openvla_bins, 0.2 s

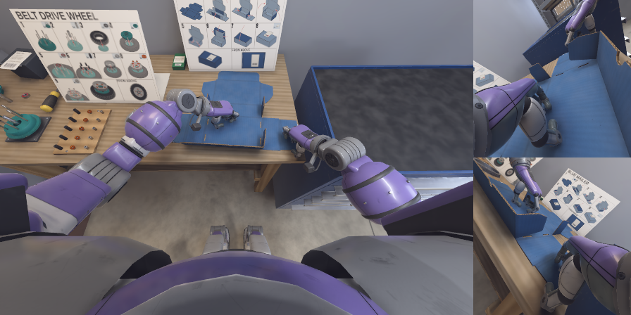R 201 -49 609, -7 25 97, -41 -89 20, 28, tips 17 17 107, 16 76 107, 6 43 74, -10 40 66. L -38 -137 651, 13 34 93, -90 44 -4, 13, tips 17 -26 104, 18 -65 108, 6 -44 74, -10 -40 66. Base. Head 0 66. Camera 536, 0 -41 -91

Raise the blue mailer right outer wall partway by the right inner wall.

128 127 128 133 126 129 71 128 128 128 128 128 128 128 128 128 128 128 128 125 127 130 128 128 128 37 128 128 128 128 128 128 128 128 128 128 128 128 128 128 128 128 128
